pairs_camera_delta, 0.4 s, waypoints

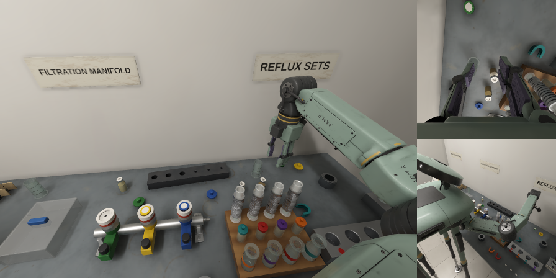R 247 64 585, -1 83 56, 43 51 -75, 46. Base. Camera 1354, 0 -83 -55

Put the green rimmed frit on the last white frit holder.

position x=+83 y=+13 z=+114 rotation rx=+4.1 ry=-3.0 rz=+0.4 | base forward=+0 left=+0 turn_left=+0.0
